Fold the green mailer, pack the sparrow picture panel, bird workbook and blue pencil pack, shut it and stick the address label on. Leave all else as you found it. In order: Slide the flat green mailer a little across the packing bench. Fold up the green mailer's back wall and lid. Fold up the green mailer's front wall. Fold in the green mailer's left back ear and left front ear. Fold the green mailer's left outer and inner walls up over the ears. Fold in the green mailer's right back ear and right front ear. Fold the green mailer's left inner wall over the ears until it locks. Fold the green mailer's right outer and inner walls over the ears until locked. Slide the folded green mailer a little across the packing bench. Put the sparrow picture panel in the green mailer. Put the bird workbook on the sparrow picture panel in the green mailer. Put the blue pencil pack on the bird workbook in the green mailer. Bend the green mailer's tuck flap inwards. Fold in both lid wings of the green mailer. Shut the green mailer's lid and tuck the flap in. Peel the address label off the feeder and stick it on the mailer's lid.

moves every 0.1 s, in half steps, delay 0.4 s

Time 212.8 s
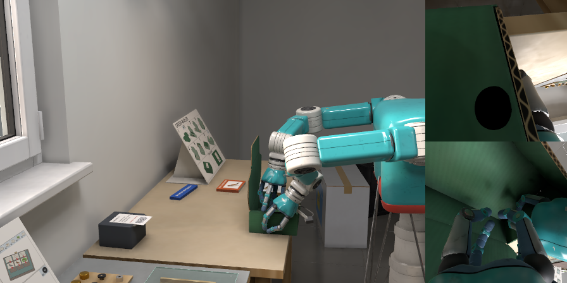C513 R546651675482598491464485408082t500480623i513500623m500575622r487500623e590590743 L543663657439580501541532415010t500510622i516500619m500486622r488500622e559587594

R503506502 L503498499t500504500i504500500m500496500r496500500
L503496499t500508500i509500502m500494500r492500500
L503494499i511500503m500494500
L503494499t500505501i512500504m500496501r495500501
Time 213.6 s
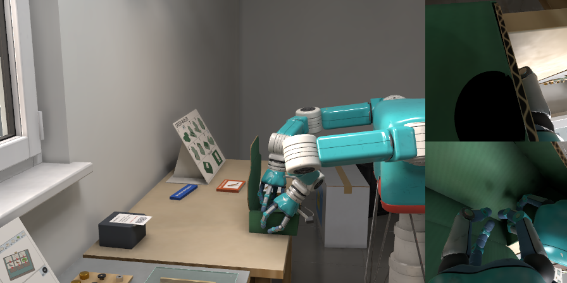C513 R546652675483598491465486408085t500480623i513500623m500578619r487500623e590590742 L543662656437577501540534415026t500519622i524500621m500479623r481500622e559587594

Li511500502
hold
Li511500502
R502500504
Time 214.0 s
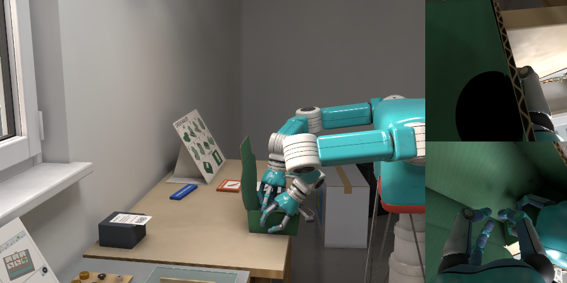C513 R546652675483598491465486408085t500480623i513500623m500579619r487500623e590590742 L543661656436576501540534415030t500521623i529500623m500478624r478500623e559587594

R502494504 Li511500502
R502492504 Li512500502m500501499
R502490504503502499500
R502490504
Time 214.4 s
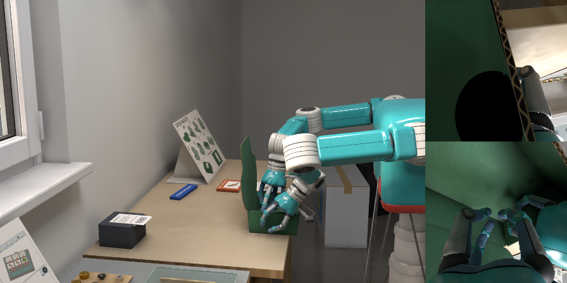C513 R546652675483598491465486408085t500480623i513500623m500579619r487500623e590590742 L543660656435576501540535415031t500522623i529500623m500478624r478500623e559587594

R502492501 Li512500502
hold
hold
Rm500499500 Li512500502
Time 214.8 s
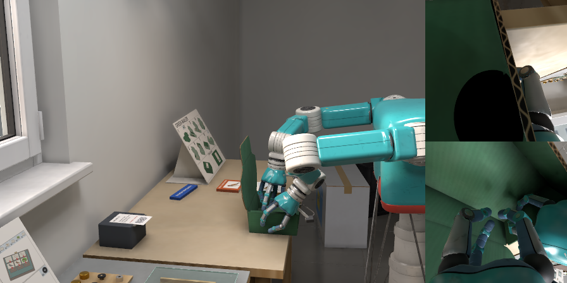C513 R546651676483598493464487408079t500480623i513500623m500573622r487500623e590589743 L543660656435576501540535415030t500522623i529500623m500478623r478500623e559587594

Li513500502
hold
Lm500502500
hold
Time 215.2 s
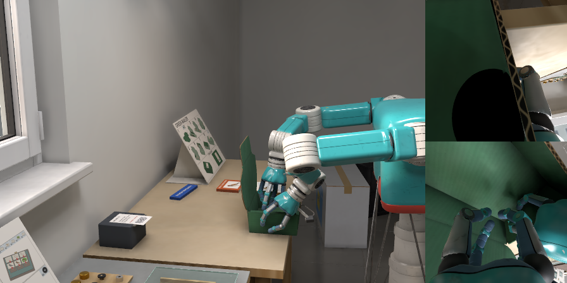C513 R546650676483598493464487408075t500480623i513500623m500569623r487500623e590589743 L543660656435576501540535415031t500522623i530500623m500478623r478500623e559587594

R503496499e498492496
hold
Li513500502
hold
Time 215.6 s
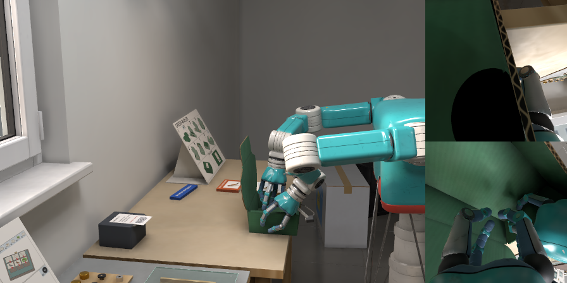C513 R546650676483598493464487408074t500480623i513500623m500568623r487500623e590589743 L543660656435576501540535415030t500522623i530500623m500478623r478500623e559587594

Li513500502
Lt500495500i504500501m500501500r505500500
Li501500500
Lt500495500r505500500
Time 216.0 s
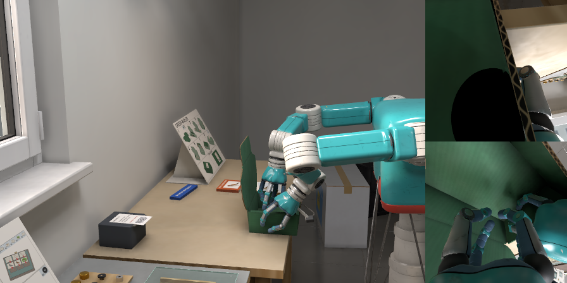C513 R546650676483598493464488408074t500480623i513500623m500568623r487500623e590588742 L543660656435576501540535415030t500522623i530500623m500478623r478500623e559587594

Lt500495500r506500500
Lt500495500r506500500
Lt500495500i502500501r506500500
Lt500495500r506500500
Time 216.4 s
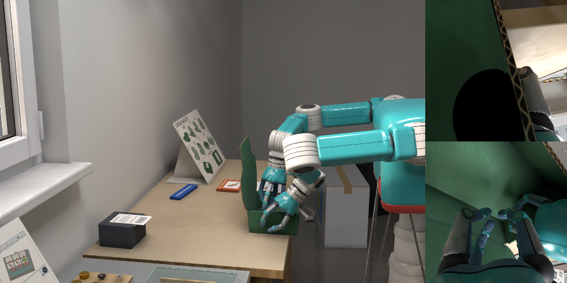C513 R546650676483598493464488408074t500480623i513500623m500568623r487500623e590588742 L543660656436576501540535415027t500518623i529500623m500478624r481500623e559587594

Lt500495500r501500499
Lt500499499i500500501m500502499r504500498
Lt500496497i494500498m500508497r509500495
Lt500496497m500509497
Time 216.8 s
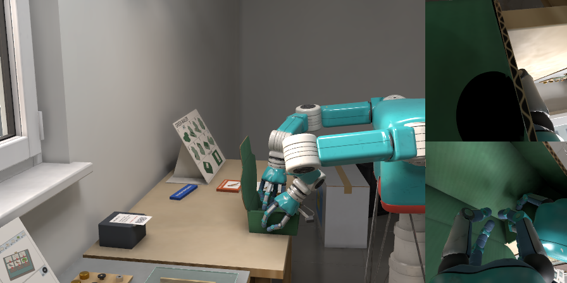C513 R546650676483598493464488408074t500480623i513500623m500568623r487500623e590588742 L543661656436576501540535415021t500513623i529500622m500478624r486500624e559587594

Li494500498r509500496
Li497500500m500506498r506500498
Lt500497499
L502496501
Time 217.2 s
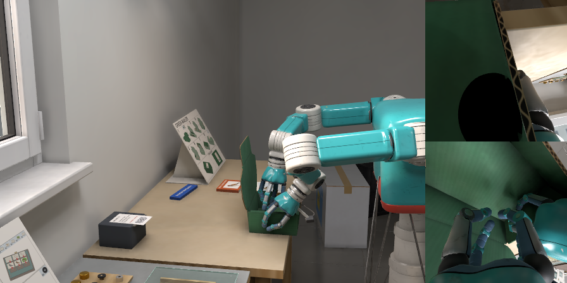C513 R546650676483598493464488408074t500480623i513500623m500568623r487500623e590588742 L543661656436577501540535415018t500511623i528500623m500479623r488500624e559587594

hold
Lt500498499i501500500m500504499r504500498
Lt500499499i502500500m500503499r503500498
hold
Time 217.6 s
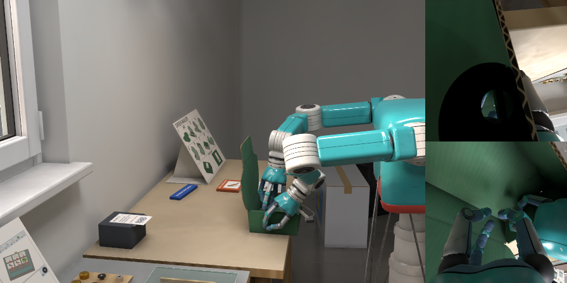C513 R546650676483598493464488408074t500480623i513500623m500568623r487500623e590588742 L543661656436577501540534415013t500509622i523500621m500482622r491500623e559587594

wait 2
R498484496512498495500
R494474494526496491500
R493472489532492488500
R492478491532490488500
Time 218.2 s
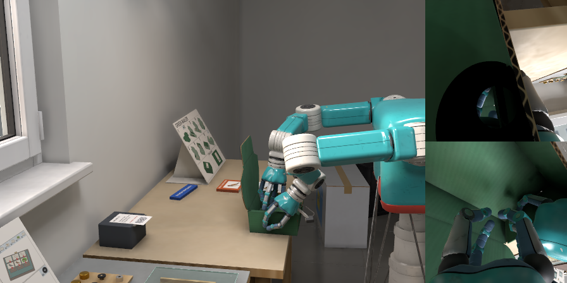C513 R546650676483598493464487408074t500480623i513500623m500568623r487500623e590588743 L543661656436577501540534415014t500509622i524500622m500482623r491500623e559587594

R494490494520494493500
R499502497
R501506503
R502508501
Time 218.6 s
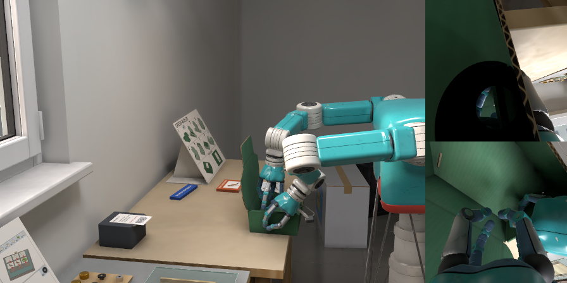C513 R545646676489599508466504406074t500480623i513500623m500568623r487500623e589584732 L543661656436577501540534415014t500509622i524500622m500482623r491500623e559587594

R502510501 Lr503501499
R502512504503500499500 Lr503501499
R502512504 Lr503501499
R503514502 Lm501503498r503501498
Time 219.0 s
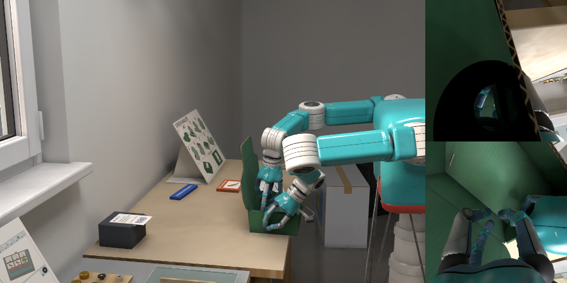C513 R544645675492598516469513406075t500480623i513500623m500569623r487500623e589583725 L543661656436576501540534415014t500509622i524500622m500482623r491500623e559587594

Lm501503498r503501498
R502512501 Lm501503498r503501498
Lt500498499i499500500m501504498r504501498
Lt500497499i498500500r505501498
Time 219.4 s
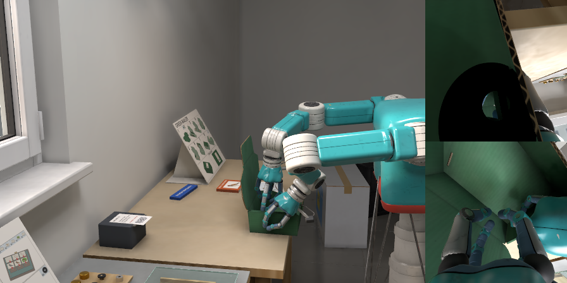C513 R544646675491599515469512406076t500480623i513500623m500569622r487500623e589583726 L543661656436576501540534415014t500509622i524500622m500482623r490500623e559587594

Lr505501498
R502514504 Lm501505499r505501498
R504518505 Lr505501498
R503520506 Lr505501498
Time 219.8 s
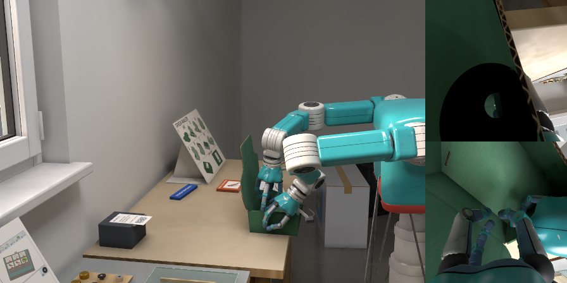C513 R544646675491599514469511405076t500480623i513500623m500570622r487500623e589584727 L543661656436576501540534415014t500509622i524500622m500482622r490500623e559587594

Lm501504498r505501498
R502520504 Lm501504498r505501498
Lr505502497
Lm501504498r505502497
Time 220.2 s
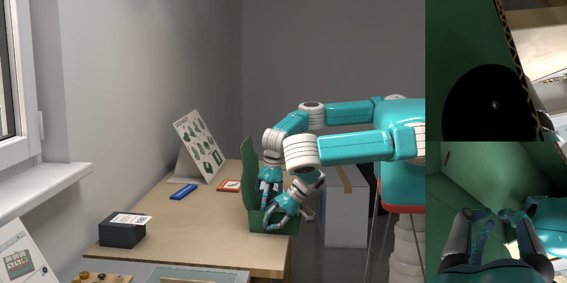C513 R544647676491599514469510405078t500480623i513500623m500572621r487500623e589584727 L543661656436576501540534415013t500509622i523500622m500483623r490500623e559587594

Lm501504498r505502497
R503516502 Lt500497498m501504498r505502497
R502510501 Lm501504498r505502497
R501504498 Lm501504498r505502497
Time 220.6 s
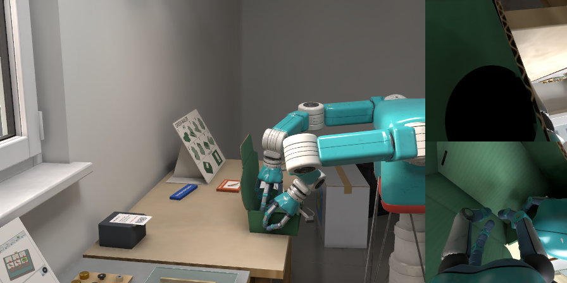C513 R544647676491599513470509405080t500480623i513500623m500574620r487500623e589584728 L543661656435576501540534415013t500509622i523500622m500483622r490500623e559587594

R502496497 Lr505502498
R502490497 Lm501504498r505502498
R503480499 Lt500498499i502500500m501503499r503502499
R505470507500500500500 Lr503502499
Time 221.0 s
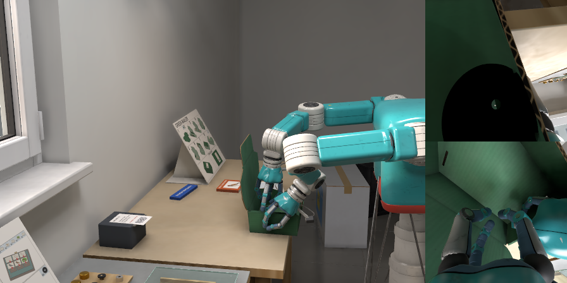C513 R544647676491599513470510405079t500480623i513500623m500572621r487500623e589584728 L543661656436576501540534415013t500509622i523500622m500483622r490500623e559587594

R516474532485500503500 Lm501503499r503502499
R529486558470500508500e504498631 Lm501503499r503502499
R536492574460500510500e523510662 Lm501503499r503502499
R546494588454498508500e547526676 Lm501503499r503502499
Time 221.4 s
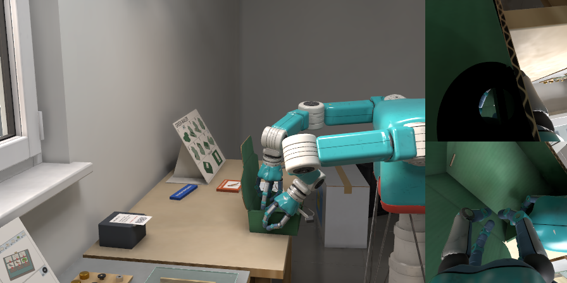C513 R544644675492598516470513406075t500480623i513500623m500568623r487500623e589583726 L543661656436577501539534415013t500509622i523500622m500482622r491500623e559587594

R554496607450496506500e578534687 Lr503502498
R556500619451492505500 Lr503502498
R554506623453488501500 Lr503502498
R546520621451486502500 Lm501503499r503502499
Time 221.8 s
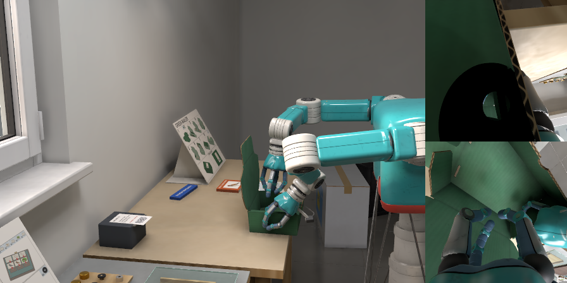C513 R550641688486599492470488405075t500480623i513500623m500568623r487500623e591582750 L543661656436577501539534415013t500509622i524500622m500482622r491500623e559587594

R535530609452488503500 Lm501503499r503502499
R518520565471494502500 Lm501503499r503502499
R505504519 Lr503502498
Lm501503498r503502498
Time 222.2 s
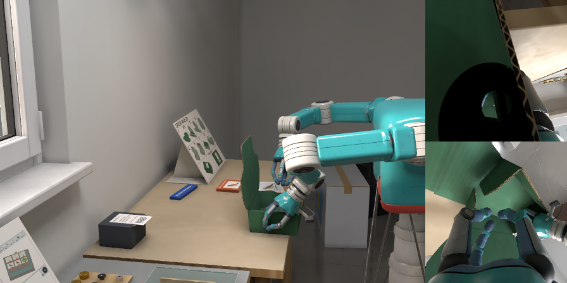C513 R562642713485588456477453415074t500480623i513500623m500568623r487500623e613590788 L543661656436577501539534415013t500509622i524500622m500482622r491500623e559587594

Lm501503498r503502498
Lm501503499r502502499
Rt500498500i502500500r498500500 Lm501503499r502502499
Rt500481500i508500499r492500499 Lm501503499r502502499
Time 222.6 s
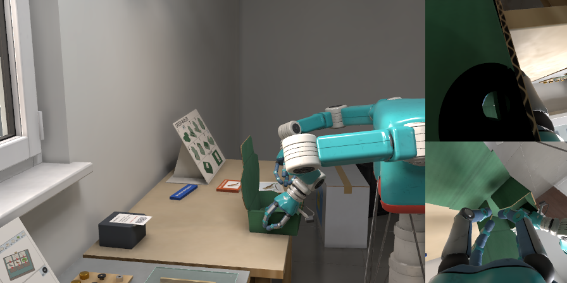C513 R566646724486579440481438424074t500480623i513500623m500568623r487500623e630597800 L543661656436577501540534415013t500509622i524500622m500482622r491500623e559587594

Rt500481500i513500502r487500502 Lm501504499r503502499
Rt500485500i519500505r481500505 Lm501504499r503502499
Ri519500504r481500504 Lm501503499r503502499
Ri520500502r481500503 Lm501503499r503502499
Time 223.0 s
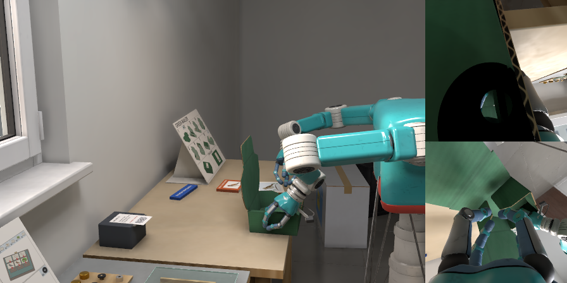C513 R566646724486579440481439423076t500479623i514500623m500568623r486500623e630597800 L543661656436577501540534415013t500509622i524500622m500482622r490500623e559587594

Ri520500501r480500501 Lm501503499r503502499
Ri520500499r480500500 Lm501503499r503502499
Ri520500498r480500498 Lm501503498r503502498
Ri520500496r480500496 Lm501503498r503502498
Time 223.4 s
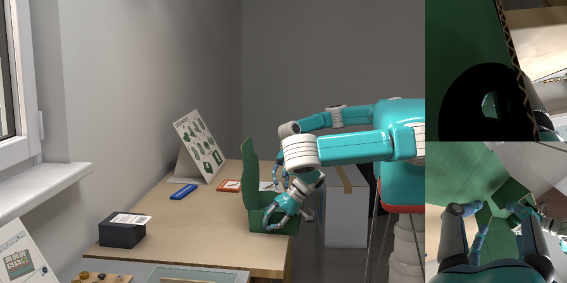C513 R566646724486579440481439423094t500461623i533500627m500568623r467500627e630597800 L543661656436577501540534415013t500509622i524500622m500482622r491500623e559587594

Ri520500495r480500495 Lm501503498r502502498
Ri519500493r481500493 Lm501503499r502502499
Ri519500492r481500492 Lm501503499r502502499
Ri518500490r482500490 Lm501503499r502502499
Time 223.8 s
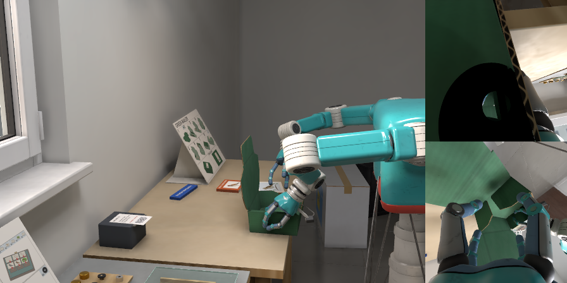C513 R566646724486579440481439423094t500461623i556500627m500568623r444500627e630597800 L543661656436577501540534415013t500509622i524500622m500482622r491500623e559587594

R501508498497500501500i517500490r482500489 Lm501503499r503502499
R498524496495498502500i513500491r486500491 Lm501503499r503502499
R493534492492498502500 Lm501503499r503502499
R490536485492500502500 Lm501504499r502502499
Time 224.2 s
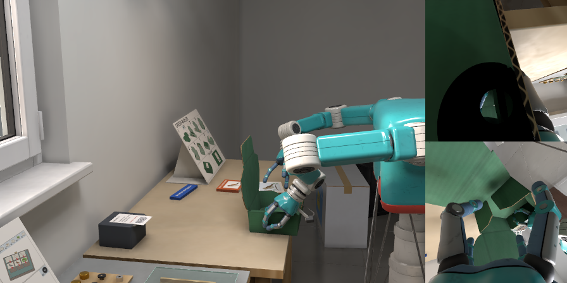C513 R566646724486579440481439423094t500461623i579500619m500568623r421500620e630597800 L543661656436577501540534415013t500509622i524500622m500482622r490500623e559587594

R488532477495500502500 Lm501504499r502502499
R487526470497500501500 Lm501503499r502502499
R487520465r500500499e475512479 Lm501503499r503502499
R491512463 Lm501503499r503502499
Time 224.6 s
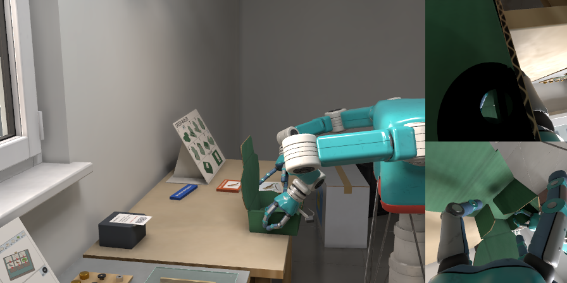C513 R564652723485576437482435426094t500461624i594500610m500568623r405500609e630601799 L543661656436577501540534415013t500509622i524500622m500482622r491500623e559587594

R494504462r500500499 Lm501503499r503502499
R494502467 Lm501503499r502502499
R495502476 Lm501503499r502502499
R500504488 Lm501503499r502502499
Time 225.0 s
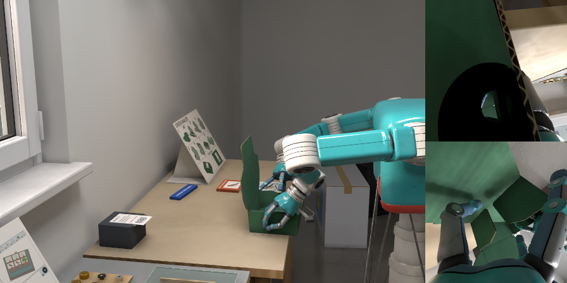C513 R561658716485575435483434427094t500461624i595500609m500568623r405500610e626606795 L543661656436577501540534415013t500509622i524500622m500482622r490500623e559587594

R502504497 Lm501503499r502502499
Lm501503499r502502499
Rr500500501 Lm501503499r503502499
Rt500500499r502500502 Lm501503499r503502499
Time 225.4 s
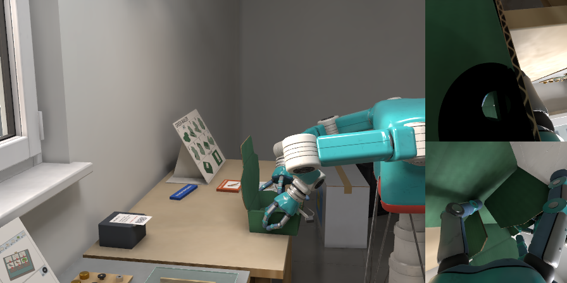C513 R560659710485575435482434427094t500461624i595500609m500568623r405500609e622608791 L543661656436577501540534415013t500509622i524500622m500482622r491500623e559587594

Rt500501498r503500503 Lm501503499r503502499
R502498501t500501499r504500504 Lm501503498r502502498
R502502501t500499500 Lm501503498r502502498
R502502501 Lm501503499r502502499
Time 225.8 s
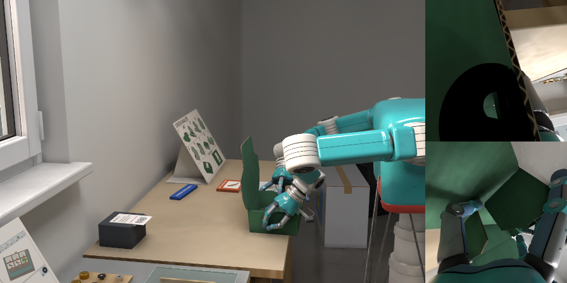C513 R560660710485575435482434427094t500461623i595500609m500568623r404500608e622608791 L543661656436577501540534415013t500509622i524500622m500482622r490500623e559587594

Rt500499501r500500499 Lm501503499r502502499
Rr496500496 Lm501503499r503502499
R503500499t500500501r496500495 Lm501503499r503502499
Ri499500501r495500495 Lm501503499r503502499
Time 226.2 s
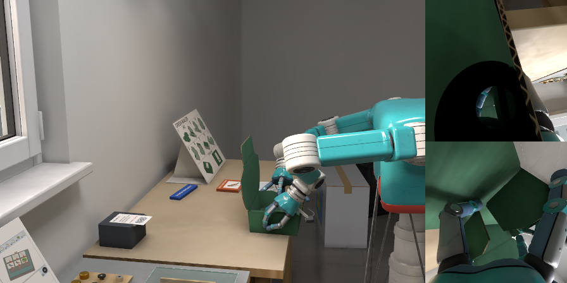C513 R560660710485575435482434427093t500462622i595500609m500568623r405500610e622608791 L543661656436577501540534415013t500509622i524500622m500482622r490500623e559587594

Ri489500508r502500502 Lm501503499r503502499
Rr504500503 Lm501503499r502502499
Rt500497499i490500507 Lm501503499r502502499
Rt500496499i487500509 Lm501503499r503502499
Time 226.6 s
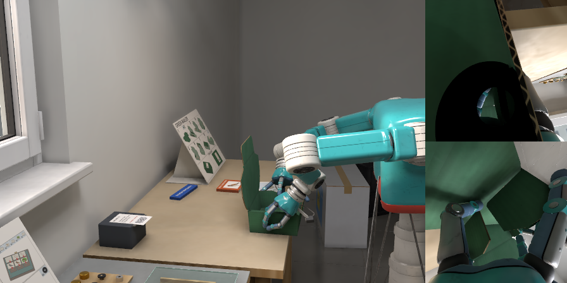C513 R560660710485575435482434427092t500463623i595500609m500568623r403500608e622608791 L543661656436577501540534415013t500509622i524500622m500482622r490500623e559587594

Rt500495499i486500509 Lm501503499r503502499
Rt500495500i487500508r501500501 Lm501503499r503502498
Ri489500507r502500502 Lm501503499r503502498
Rt500497501i490501506 Li499500500m501504499r504502498
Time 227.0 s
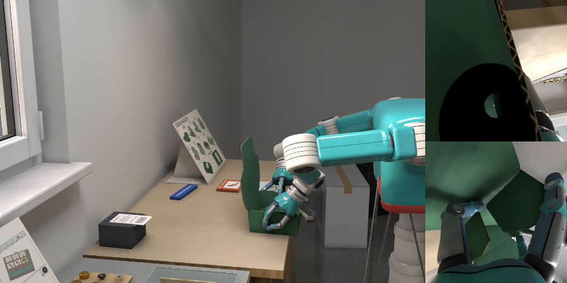C513 R560661710486575435483434427092t500463622i590500613m500568623r406500610e622608791 L543661656436577501540534415013t500509622i524500622m500482622r490500623e559587594

Rt500498502i491501505r503500503 Li498500500m501505498r504502498
Lt500497499m501505498r505502498
Lm501504498r505502498
Lm501504499r505502498
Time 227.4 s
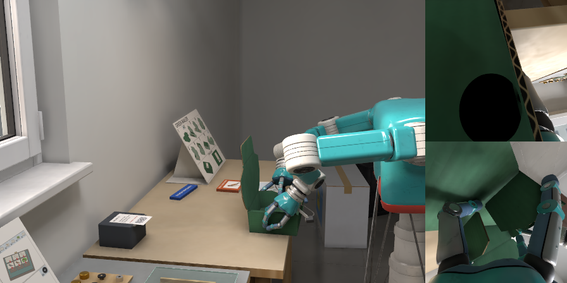C513 R560660710486575435482434427093t500461621i588500615m500568623r406500610e622608791 L543661656436576501540534415013t500509622i524500622m500482622r490500623e559587594

Lm501504499r504502498
Lt500499499m501502499r502501499
Lt500501500m500500499r499500500
Lt500502500i502500500m500498500r498500500
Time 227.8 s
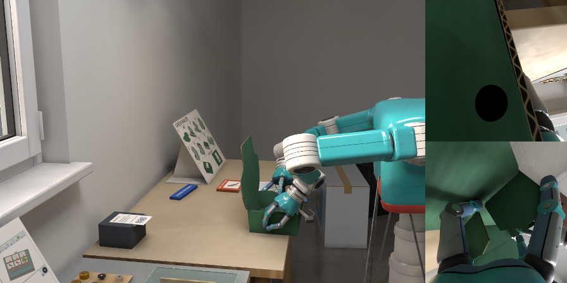C513 R560660710486575435482434427093t500462623i586500616m500568623r406500610e622608791 L543661656436576501540534415013t500509622i523500622m500482622r491500623e559587594

Lt500503500i504500500m500497500r497500500
Lt500504500i505500500m500496500r496500500
Rt500498500 Lt500509500i507500501m500495500r491500500
Rt500499500 Lt500510500i507500501m500494500r490500499
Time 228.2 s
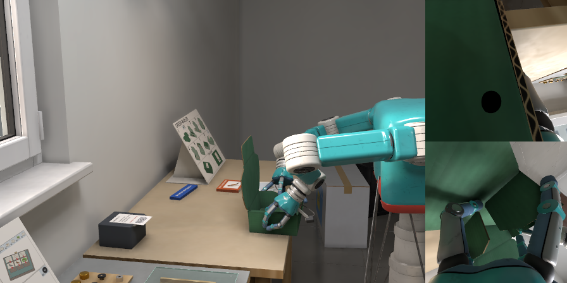C513 R560660710486575435482434427093t500462623i586500616m500568623r406500611e622608791 L543661656436576501540534415015t500510623i523500622m500481622r489500623e559587594

Lt500507500i507500501m500497500r491500499
Rt500499499 Li507500502m500500501r496500500
L501496498t500500501m500504501r500500501
L505492498501500494500i507500502m500505501
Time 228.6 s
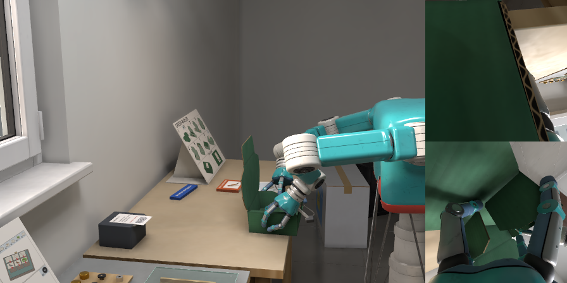C513 R560660710486575435482434427092t500462623i585500616m500568623r406500611e622608791 L543661657436577501539535415026t500516623i528500622m500477622r483500623e559587594

L513490498503500483500t500499500m500504500r502500500
Rt500498502i494500503 L515488494504500477500e500478479
Rt500498503 L516486495503502474500
L517486498504502472500i495500499
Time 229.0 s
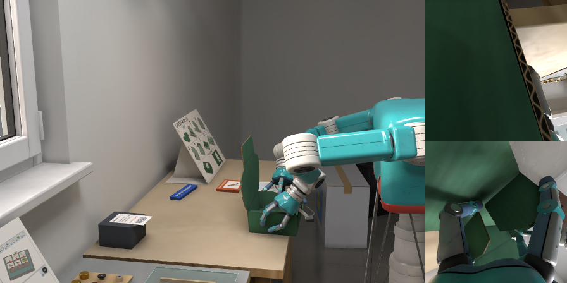C513 R560660710486575435482434427092t500462622i584500617m500568623r407500611e622608791 L543660657436577501540534415031t500521623i532500623m500476623r478500623e559586594

Rt500496502 L517488498506500473500i486500499
Rt500494501 L518488496505500475500i486500499
Rt500492500 L518488496503502474500t500498499i498500499m500504499r506500498
L513490498502502480500t500492497i497500498m500511496r515500494
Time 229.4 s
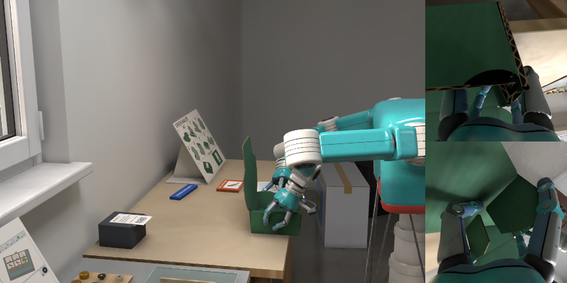C513 R560660710486575435483434427091t500464623i583500618m500568623r408500613e622609791 L547658656451587503545529415029t500521623i537500624m500478624r477500624e559582590

Lt500487494i492500495m500517492r522500489
L503496502501500498500i490500496m500515493r521500490
Lt500493496i491500496m500510495r515500493
Lt500497499i498500500m500502499r509501497
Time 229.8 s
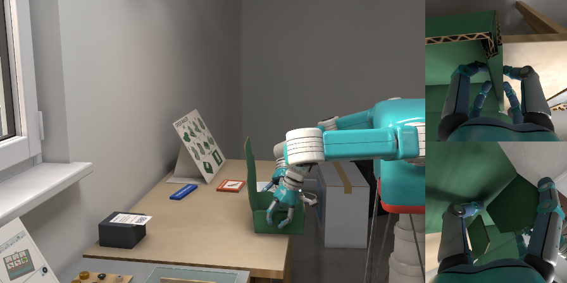C513 R560660710486575435483434427091t500463623i583500617m500568623r408500613e622608791 L550657655468595506549522416027t500521623i528500623m500480623r475500624e559580584

Rt500497500 Lt500499500i501500501m500500499r507501497
Lt500500501i504500502m500499500r506501498
L497500505t500501500i505500501m500498500r505501498
L491502508t500501500i506500502m500497501r503501499
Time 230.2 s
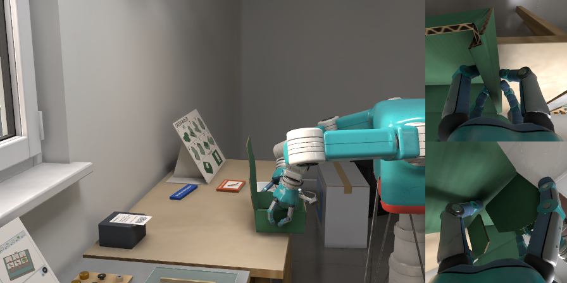C513 R560660710486575435484434427092t500462623i584500617m500568623r408500613e622608791 L551656654470595506550521416012t500514620i519500619m500489620r483500621e560580583

L488504509t500501500i506500501m500497501r502501499
L485506510i504500501r503502499
L485508510t500497499i498500499m500504499r508502497
L486508508t500495498i493500498m499508497r511502495
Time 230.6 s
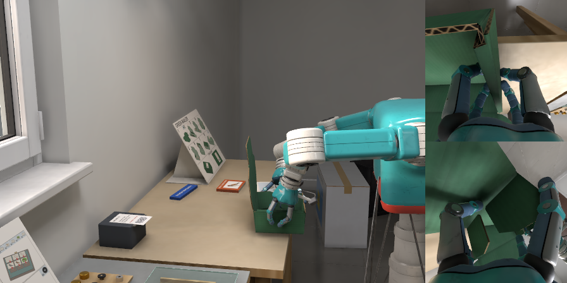C513 R560660710486575435483434427092t500462622i583500617m500568623r408500613e622608791 L550657655470595507550521416018t500516622i523500621m500485621r481500622e560580583

L492506507t500493497i491500497m499509496r512502494
Rt500498501 L495506504i494500498m500506497r510502495
Rt500499501 L500504504t500495498i499500500m500502499r508502497
Rr502500501 Lt500498499i503500501m500499501r505502499
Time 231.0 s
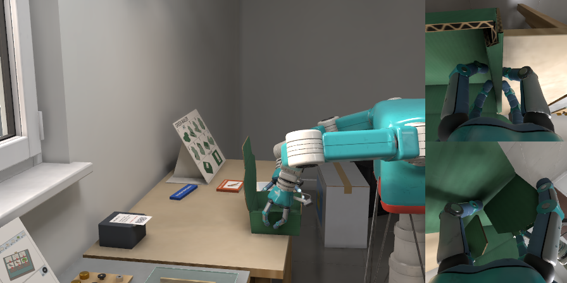C513 R560660710485575436483434427093t500462622i582500618m500568623r408500612e622608791 L546658656470595507550521416020t500517622i526500621m500484621r481500622e559581585

Rt500499501 Li504500502m500498502r504503500
Ri497500502 Lt500499500i504500502m500497502r503503500
Rt500498501 Lt499500500i504500501m500497501r502503499
Li504500501r502503500
